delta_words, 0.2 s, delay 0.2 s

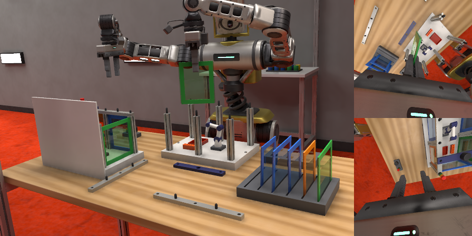R -280 162 1499, 0 100 0, -56 0 -83, 39. L 54 130 1198, 0 100 0, 16 0 99, 2. Base. Camera 477, -2 24 97, 100 7 0

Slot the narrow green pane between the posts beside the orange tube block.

R right 0 L left 52 up 1 away 68 cw 22 close 2 B500500500
